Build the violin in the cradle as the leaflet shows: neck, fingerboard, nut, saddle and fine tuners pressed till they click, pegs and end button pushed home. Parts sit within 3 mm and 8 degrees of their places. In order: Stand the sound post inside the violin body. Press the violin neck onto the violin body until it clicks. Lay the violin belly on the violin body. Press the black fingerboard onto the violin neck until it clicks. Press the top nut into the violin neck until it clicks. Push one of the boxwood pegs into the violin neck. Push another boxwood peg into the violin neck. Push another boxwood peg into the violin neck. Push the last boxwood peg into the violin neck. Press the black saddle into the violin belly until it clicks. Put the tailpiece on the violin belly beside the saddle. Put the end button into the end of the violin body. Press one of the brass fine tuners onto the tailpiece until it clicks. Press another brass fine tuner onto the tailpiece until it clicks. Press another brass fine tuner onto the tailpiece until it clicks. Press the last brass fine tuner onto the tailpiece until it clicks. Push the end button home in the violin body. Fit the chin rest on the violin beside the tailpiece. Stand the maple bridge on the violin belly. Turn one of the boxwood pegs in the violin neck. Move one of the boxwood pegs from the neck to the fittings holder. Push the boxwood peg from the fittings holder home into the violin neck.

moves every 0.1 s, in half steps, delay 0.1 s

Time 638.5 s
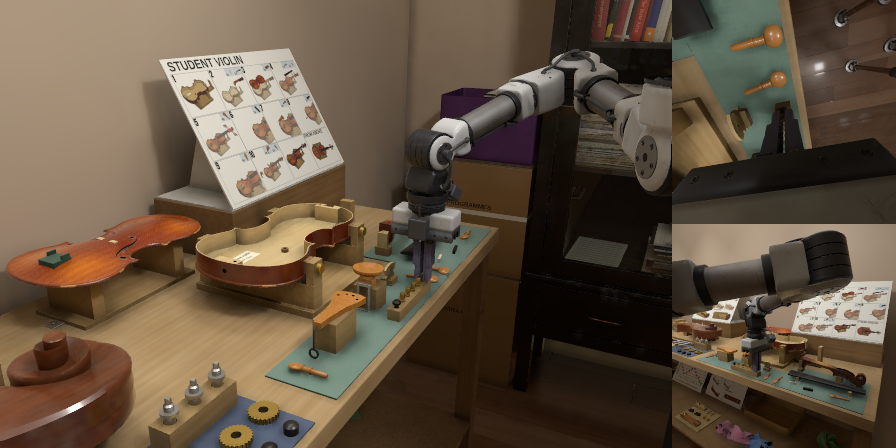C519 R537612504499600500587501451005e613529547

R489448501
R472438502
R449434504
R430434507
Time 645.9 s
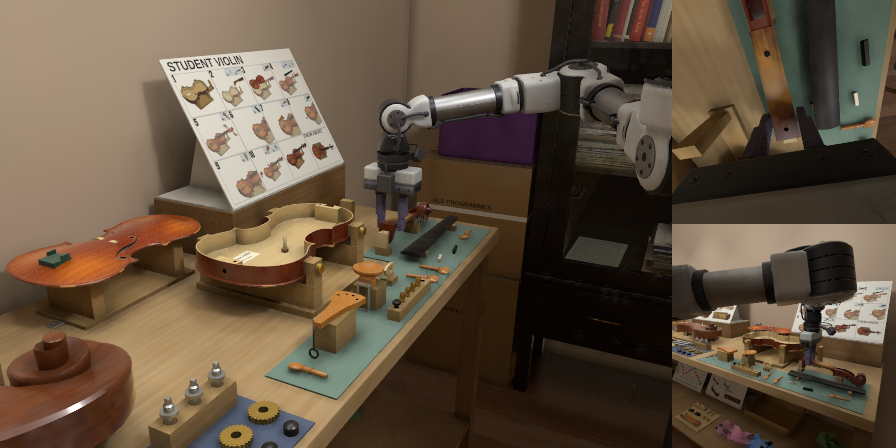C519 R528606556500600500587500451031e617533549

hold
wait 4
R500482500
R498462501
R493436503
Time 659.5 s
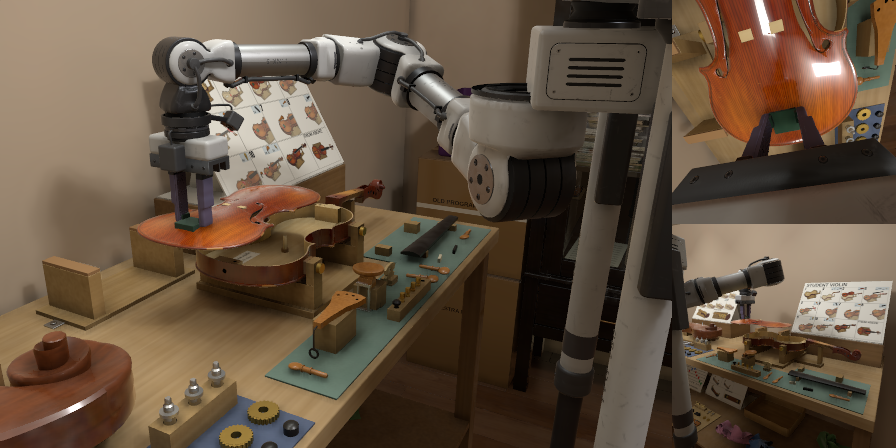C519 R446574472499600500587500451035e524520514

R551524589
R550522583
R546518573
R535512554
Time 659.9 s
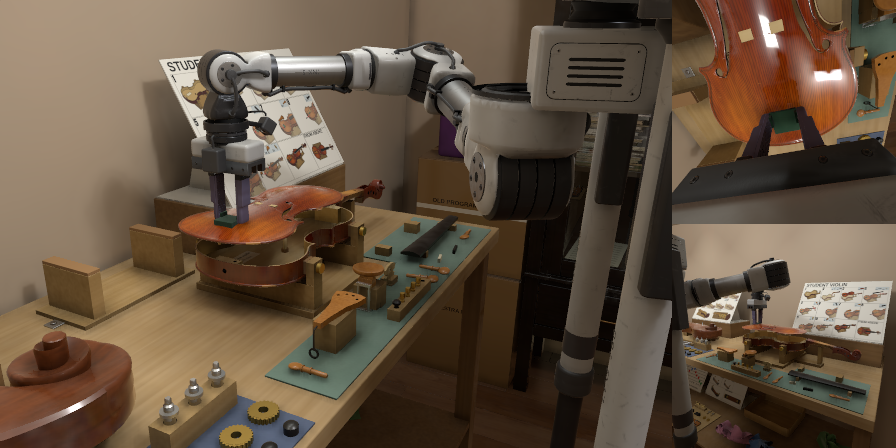C519 R457579491500600500587500451035e541524520

R523508534
R510504515
hold
hold
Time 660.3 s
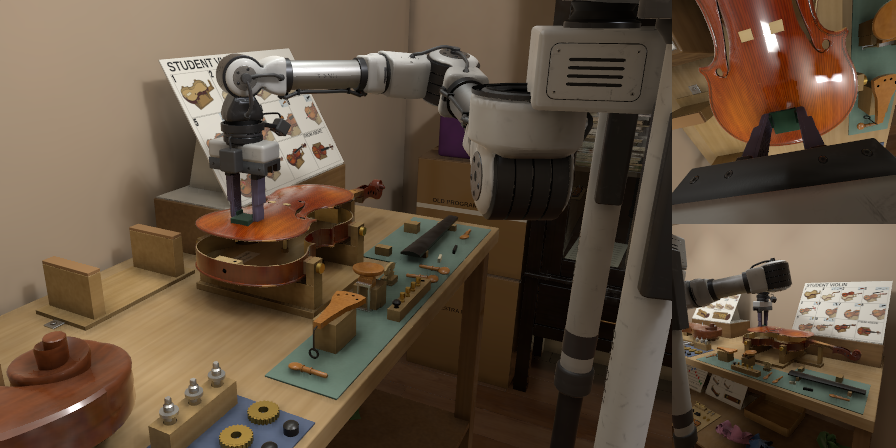C519 R461581497500600500587500451035e548526522

hold
R501506488
R500512478
R499516470503500501500
R499518470
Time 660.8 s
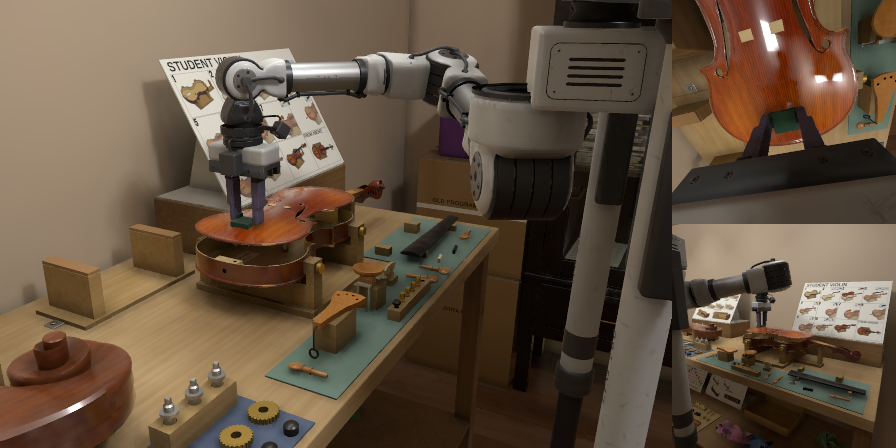C519 R461582495500600500587500451035e548526522

R502518477
R503516488
R500512496
R500506500500498500500
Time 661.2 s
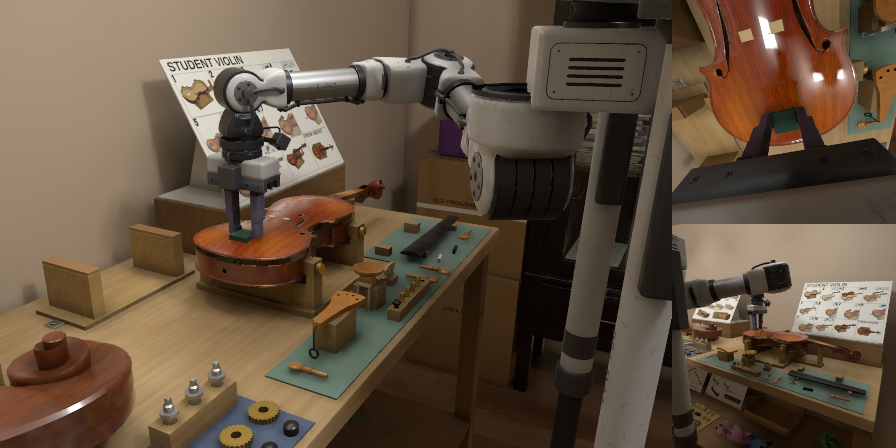C519 R461586490500600501587501451035e546527522

R501504502500500500500
R500504500
R500506500
R500506500
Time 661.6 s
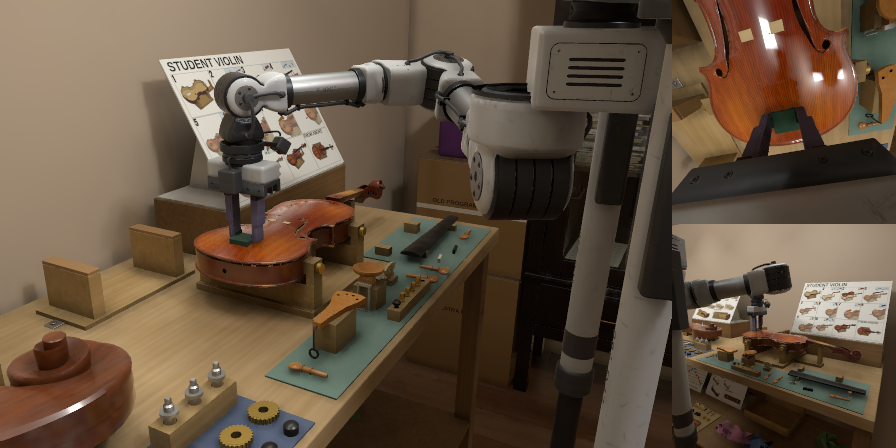C519 R461587490499600501587501451035e546528522

hold
hold
hold
R500500500500500500511
hold
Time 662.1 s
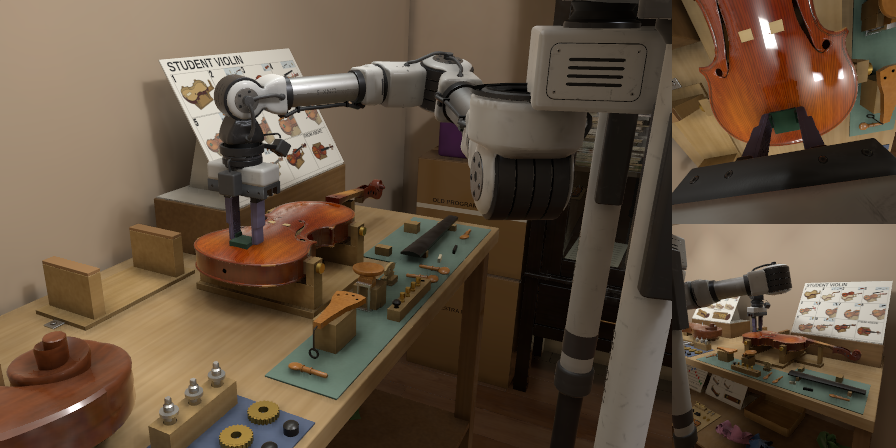C519 R461588490499600501587501451035e546528522

hold
hold
R501492502
R501474502500502500500
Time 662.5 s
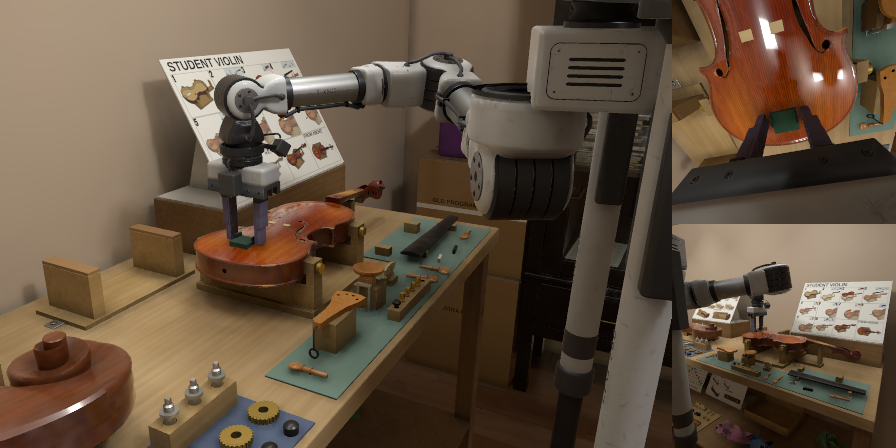C519 R461588490499600501587501451046e546529522

R504468505500516500500
R508476507500538500500
R511488510500554500500
R512494512500562500500
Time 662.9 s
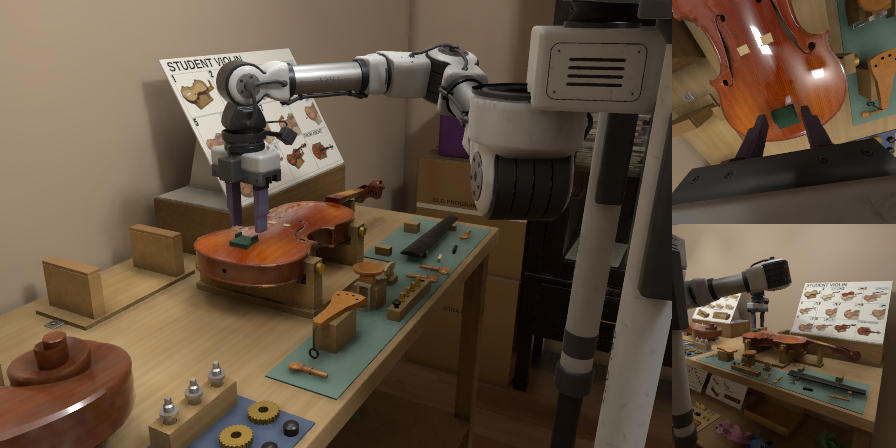C519 R463582491499600501576501435046e548525521

R515496513500564500500
R516498515500564500500
R516498515500564500500
R516498515500564500500
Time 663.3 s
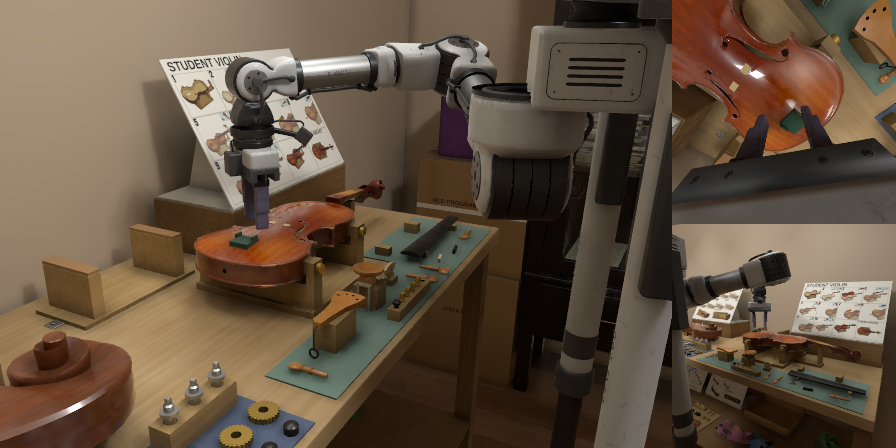C519 R466582494500600501538501407046e552521521

R516496515500564500500
R516494515500564500500
R514492511500562500500
R511490508500558500500e512506501
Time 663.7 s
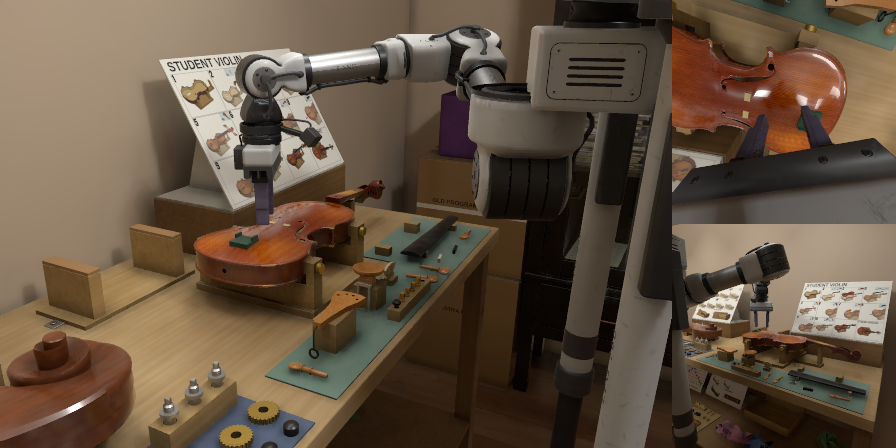C519 R469581497500600501490501400046e556517519

R508488507500548500500e508522507
R503490505500534500500e504512505
R501494502499518498500
hold
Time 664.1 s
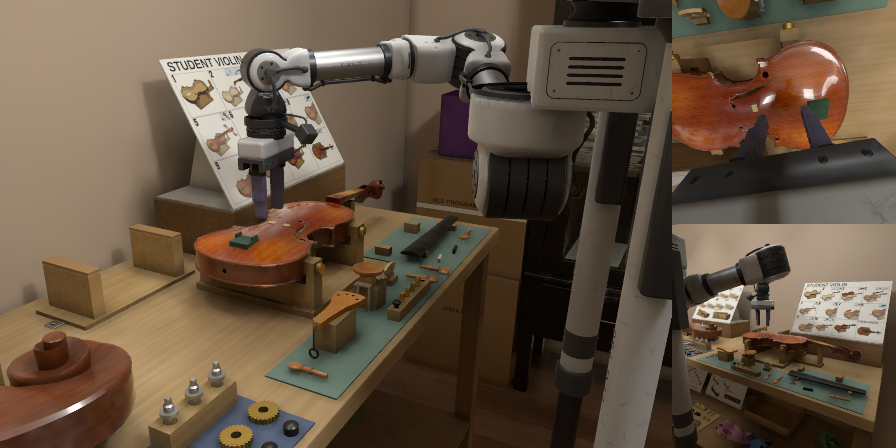C519 R470578499500600501460501408046e558518520

R500500500500502500500
hold
hold
B499499500
B497495499
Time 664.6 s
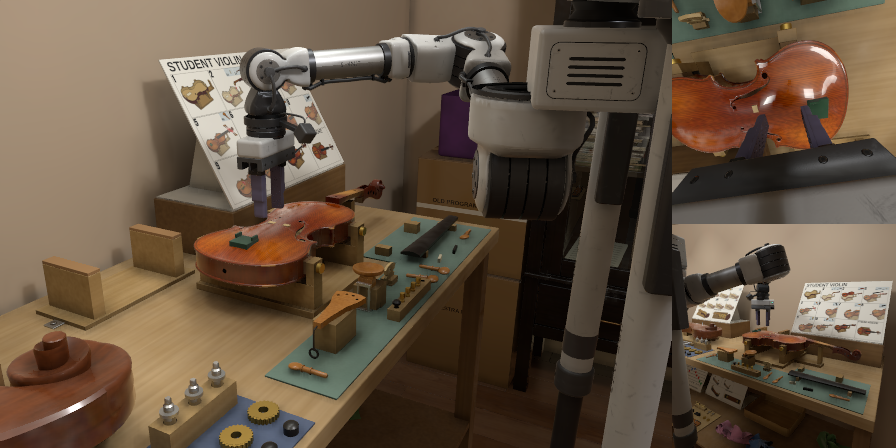C519 R470578499500600500458500409046e558518520

B493489497
B490484496
B486479495
B483474494
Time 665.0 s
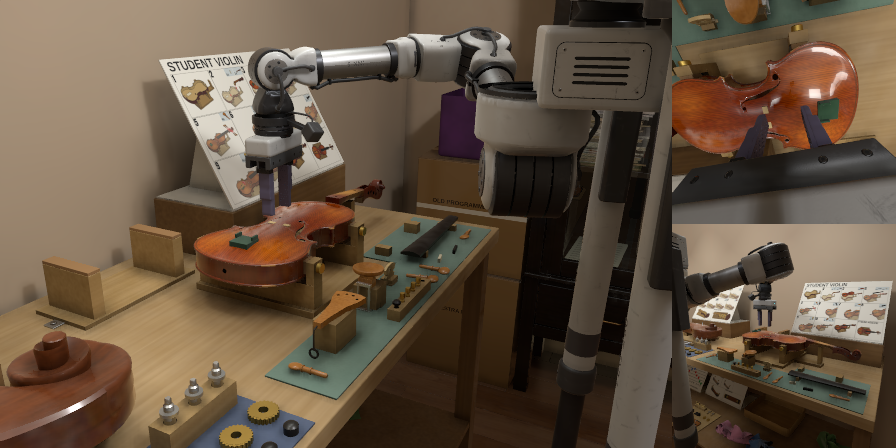C519 R474578503500600500458501409046e563518523

B481469493
B479466492
B477463491
B475461490
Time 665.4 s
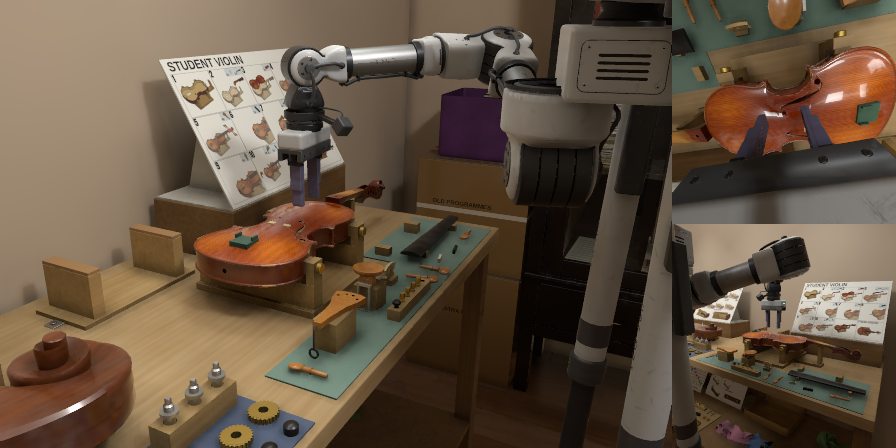C519 R487578516500600500456500410046e576518534

B474459490
B473458490
B473458490
B473458490
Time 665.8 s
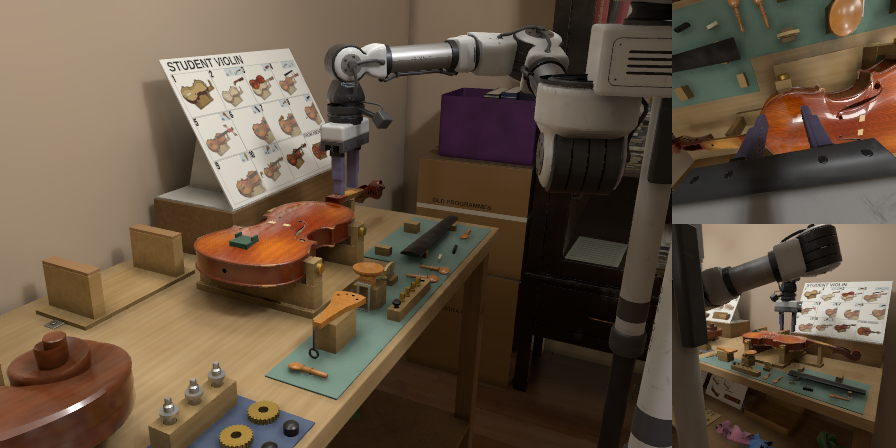C519 R506578534500600500453500412046e595518550

B474459490
B475461491
B477464491
B479467492
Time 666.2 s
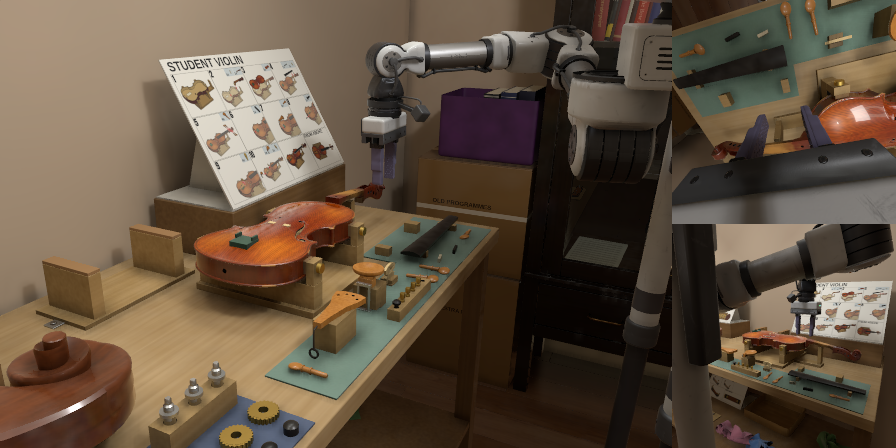C519 R525578551500600500451500413046e614518564

B481471493
B484476494
B488480495
B491485496
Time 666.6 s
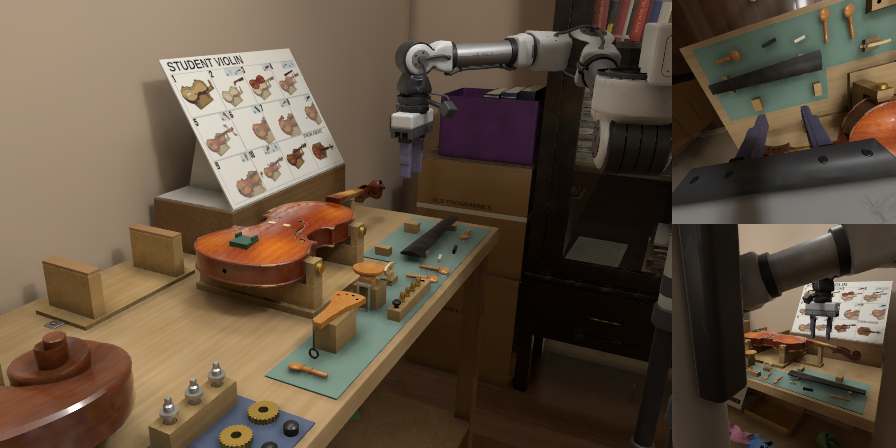C519 R539578563500600500449500414046e629518574

B494490498
hold
hold
hold
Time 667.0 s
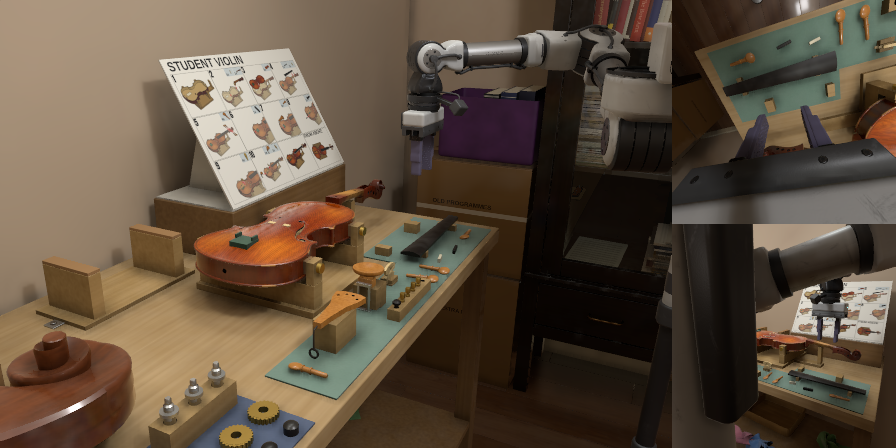C519 R544578568500600500448500415046e634518578

hold
hold
hold
hold
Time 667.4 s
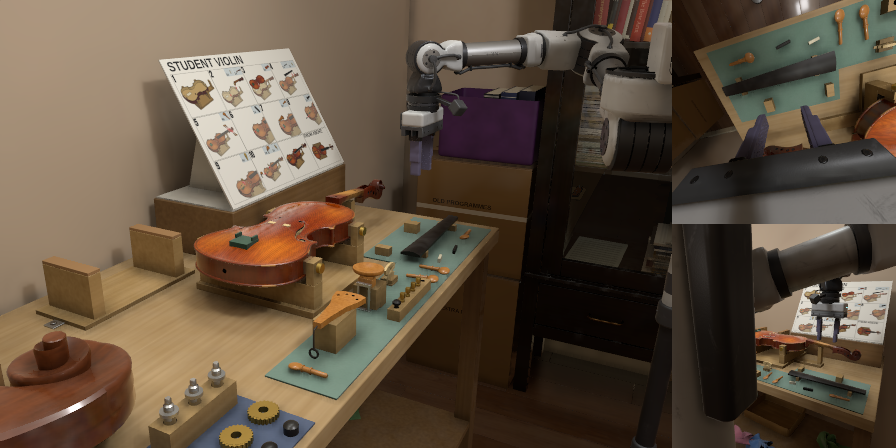C519 R544578567500600500448500415046e634518578

R504512503500508500500
R510524506500520500500
R514532511500538500500
R518534514500554500500
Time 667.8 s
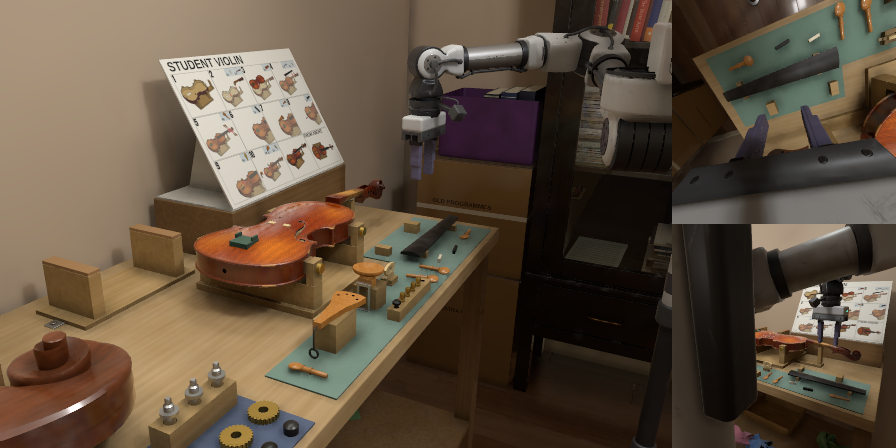C519 R545582568500600500439500420046e635519578

R521536517500562500500
R524536518500562500500
R524536518500562500500
R524536518500564500500
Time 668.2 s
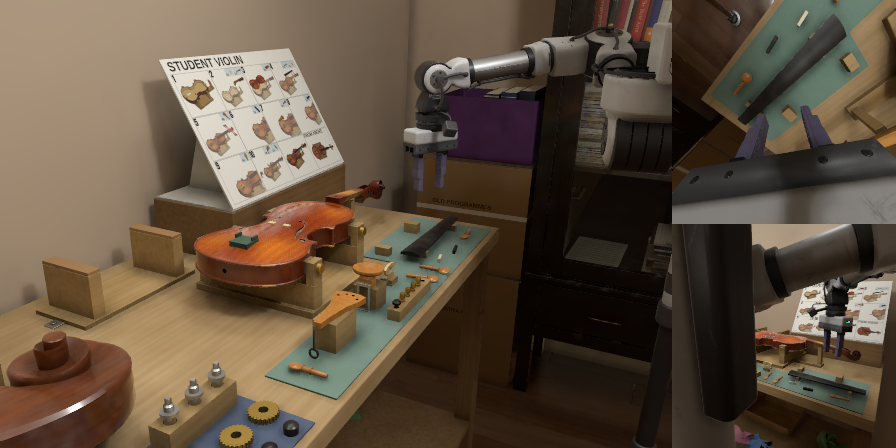C519 R550590572500600500411500455046e639519577

R524536518500564500500
R524536518500562500500
R524534518500562500500
R525534519500562500500e521508497
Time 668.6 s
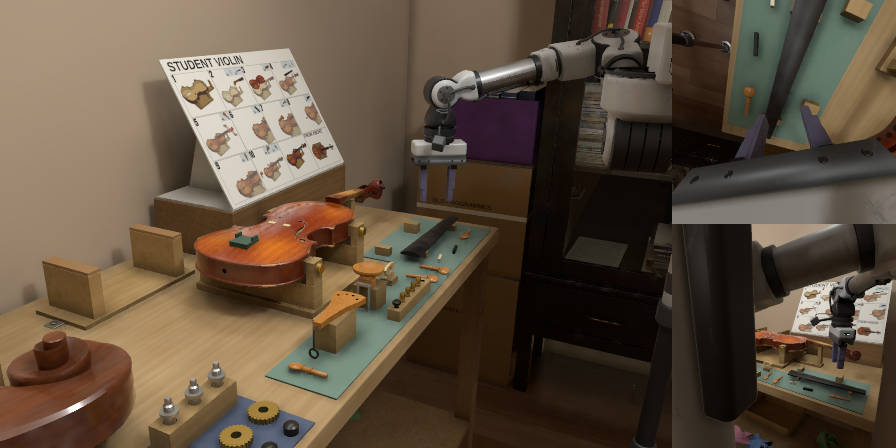C519 R555598576500600500400500501046e643519576

R525532519502560499500e519510498
R521530517500554500500e514506498
R514522511500538500500e510502498
R509512509500524500500
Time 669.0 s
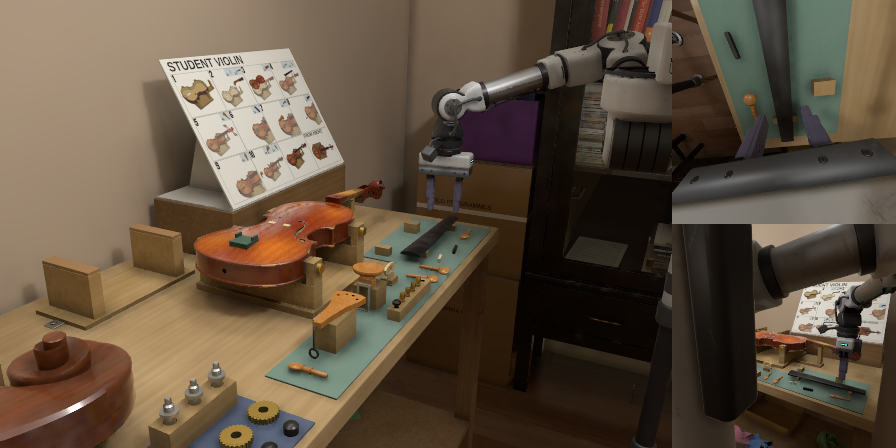C519 R560604580500600500409500542046e647520576

R504506505500512500500
hold
hold
hold
R499518498502500499500
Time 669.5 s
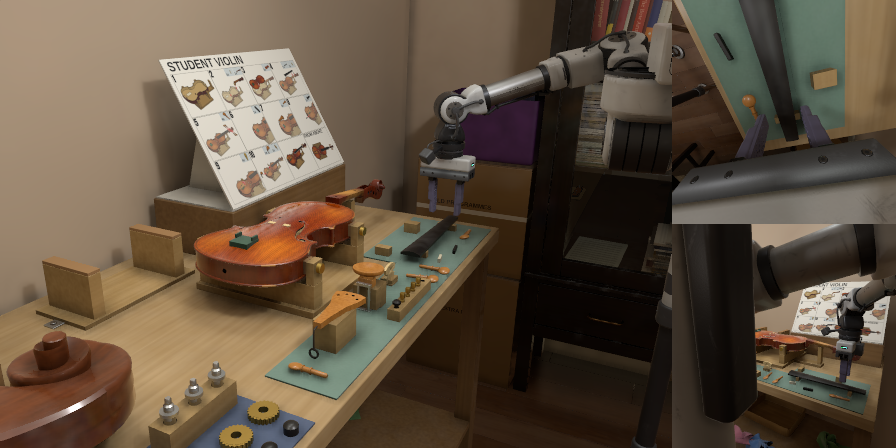C519 R561605581500600500413500549046e647521576

R499534498
R497536499
R500530500
R500518500
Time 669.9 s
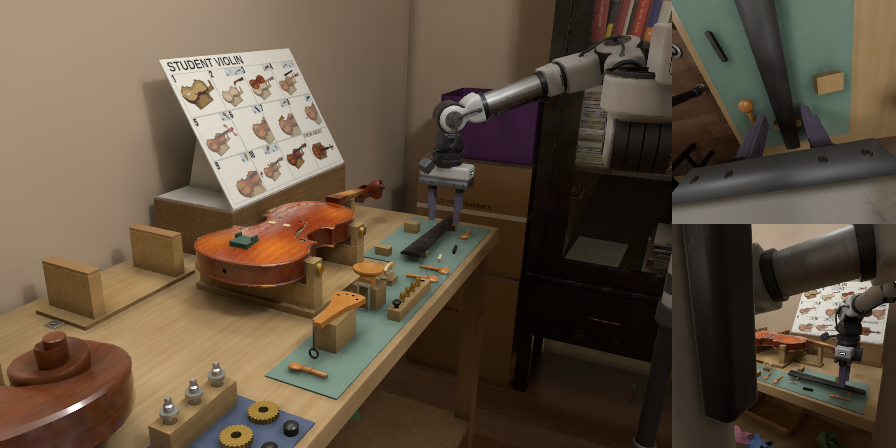C519 R560611580500600501413500549046e646523577

R500506500
hold
R500498500500500500460
R500500500500500500460
R500500500500498500460
hold
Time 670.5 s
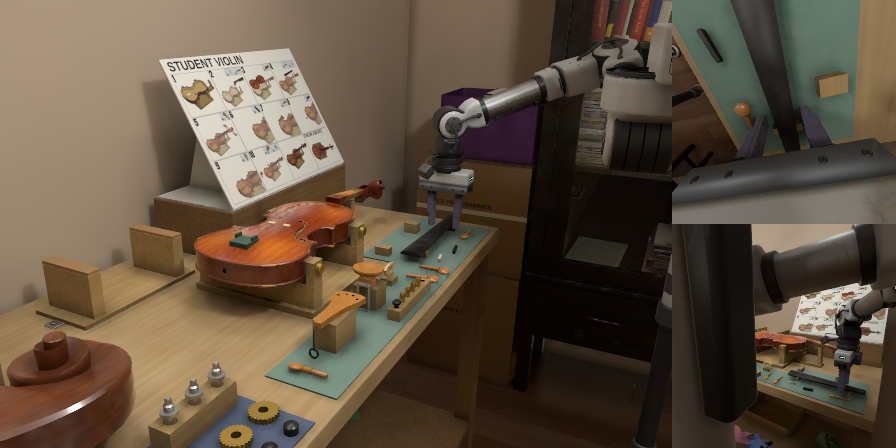C519 R560613581500600501413500549046e646524577

R500500500500500500500
R500500500500500500465
hold
hold
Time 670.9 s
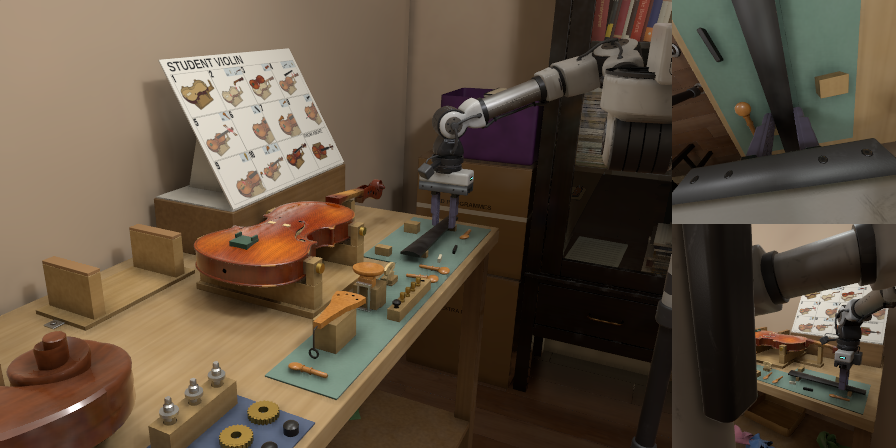C519 R560613581500600501412500548028e646524577

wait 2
R500484500
R497464499
R492440497498500501500
R481422493496500502500
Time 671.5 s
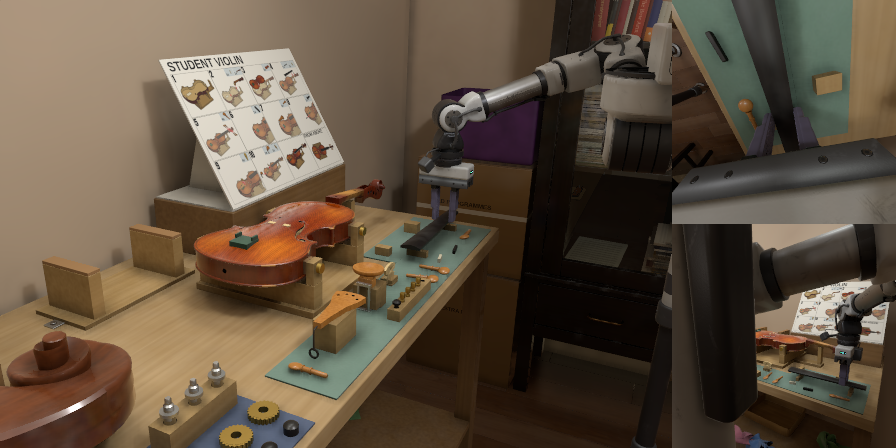C519 R560608580500600501412500548028e646522576

R463418487496502502500e481476498
R445422482496500502500e468504511
R429434476495500503500e450512517
R421446473495500503500e432500515
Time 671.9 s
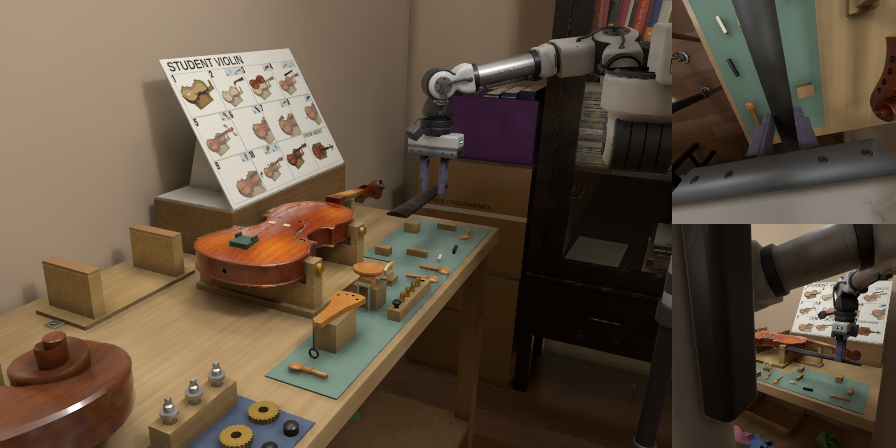C519 R551591577498600498413500549028e643518576

R413456470496500502500
R408466468496500502500
R405480467495500504500
R406490469495500504500
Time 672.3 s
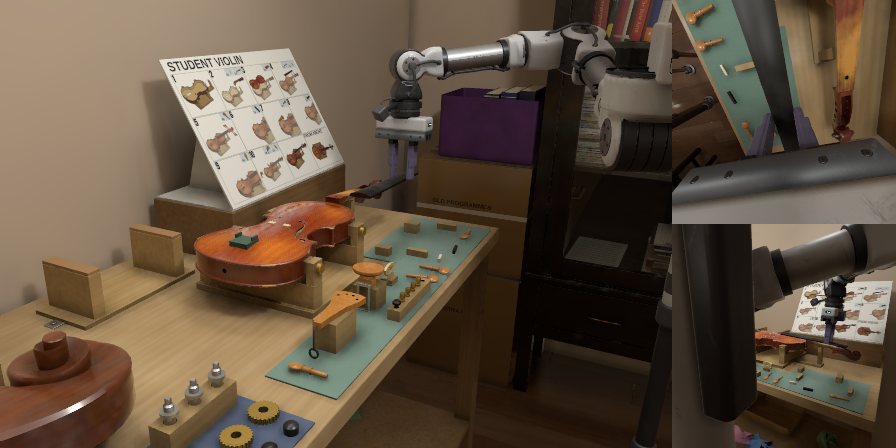C519 R532582570497600495413500549028e626517578

R413502470
R423512472497500504500
R447518481497500504500
R471518490
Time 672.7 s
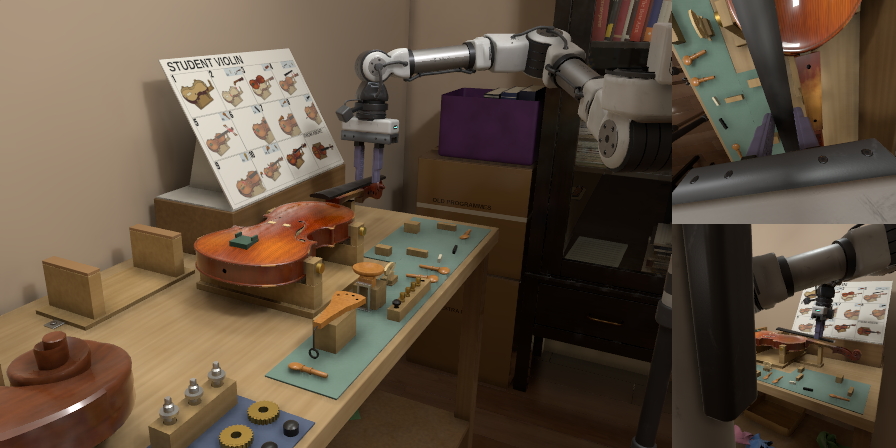C519 R514583564495600492413500549028e608519578

R487510495
hold
hold
hold
R490502507
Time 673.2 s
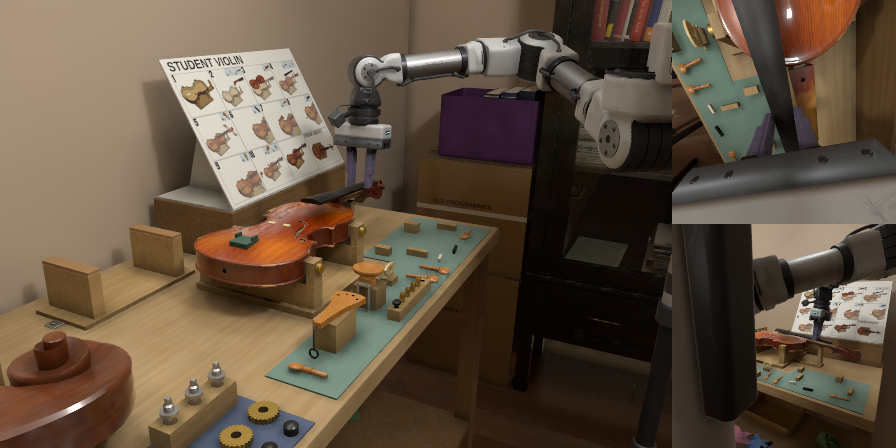C519 R511585563495600492413499549028e604520578

R478502515498500501500
R471504518
R471506518
R477510513
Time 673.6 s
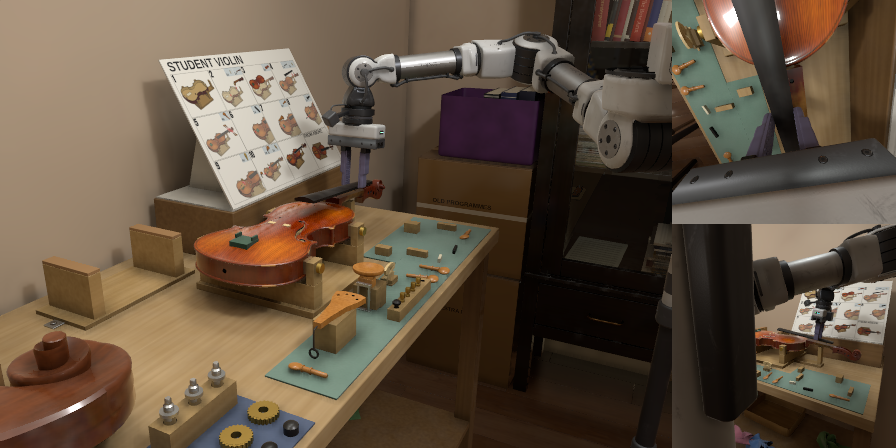C519 R507585565495599491413500549028e601522578

R486512509
R494512505
R499510503
R500508500
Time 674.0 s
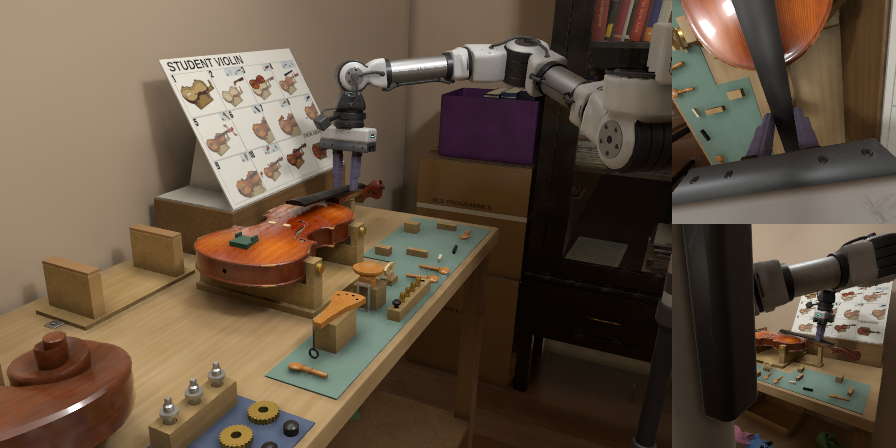C519 R504588567494599491413500549028e597524577

R500508500
hold
hold
R500508500
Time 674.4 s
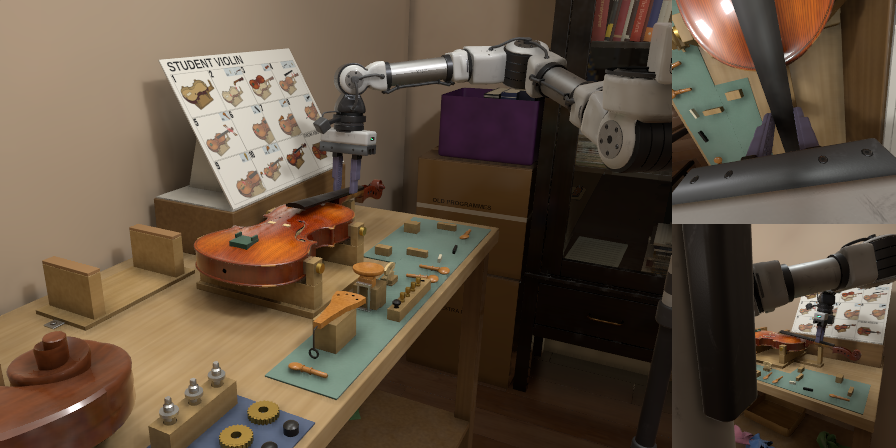C519 R504589567494599491413499549028e597524577

R500514500
R500522500
R500528500500500500500
R500530500
R500524500
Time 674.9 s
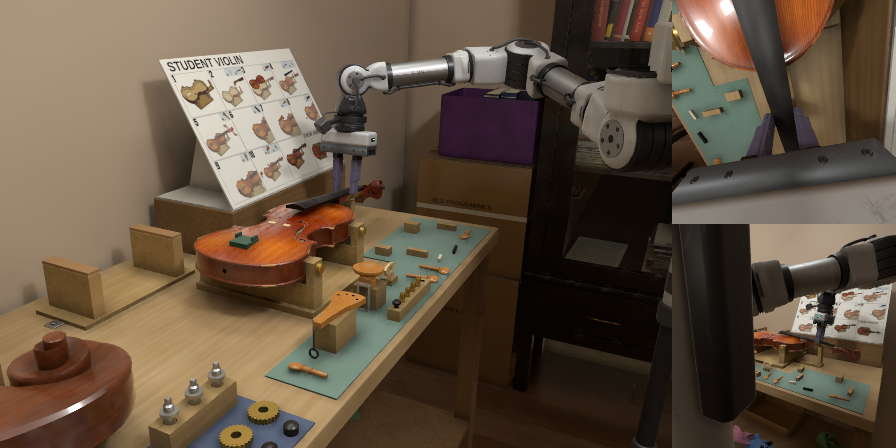C519 R504590567493599490413499549028e598525578

R500508500
R501494502
R500490500
hold
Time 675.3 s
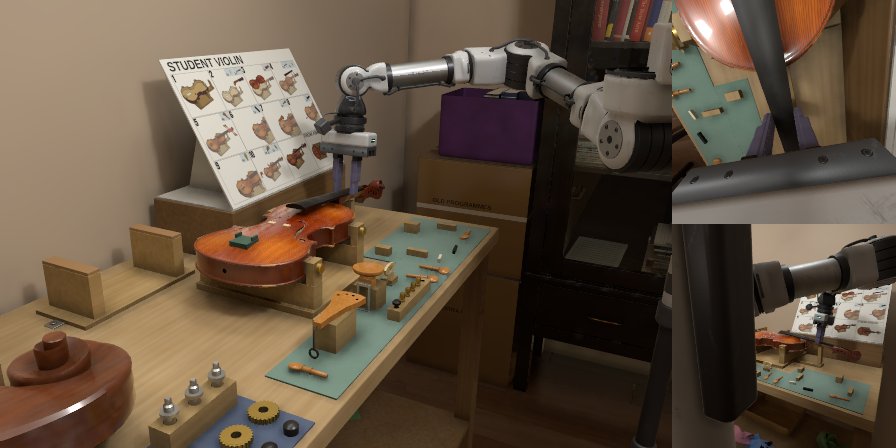C519 R504590567494599490413499549028e598525578

hold
R500494500
R500498500500500500510
hold
hold
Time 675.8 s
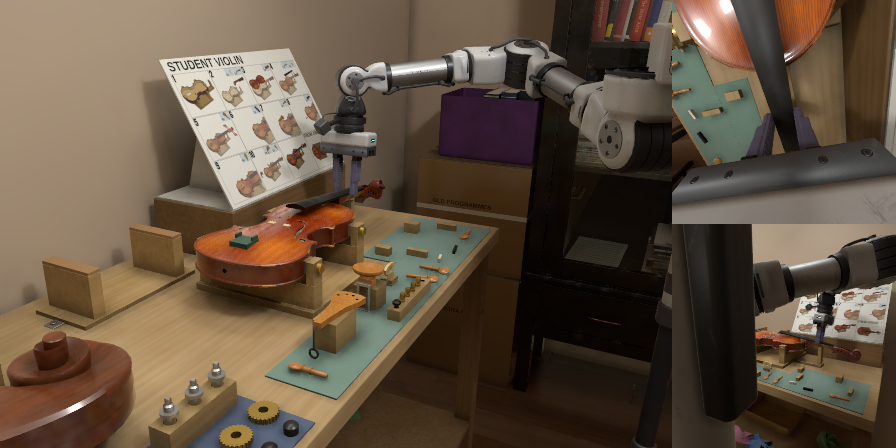C519 R504590567494599491413499549028e598524577

R500500500
hold
hold
R500498500
R500484500
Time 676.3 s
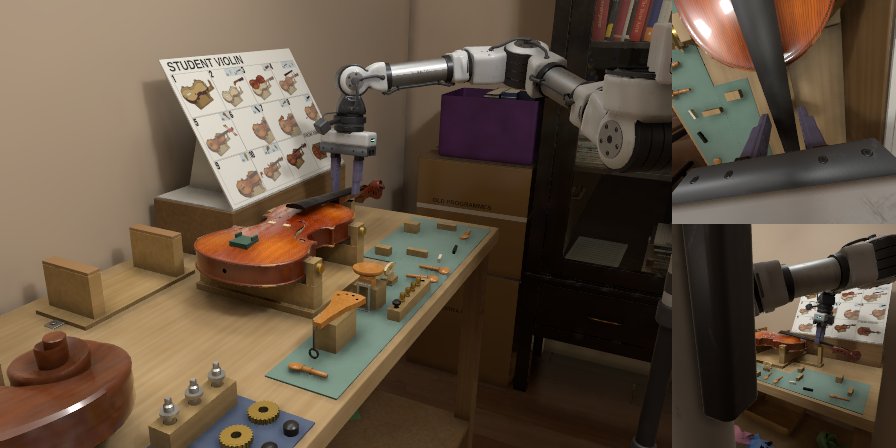C519 R504590567494599491413499549038e598524577

R505470497500496500500
R523466487502478499503
R540472477502460499500e527494505
R553488466502448499500
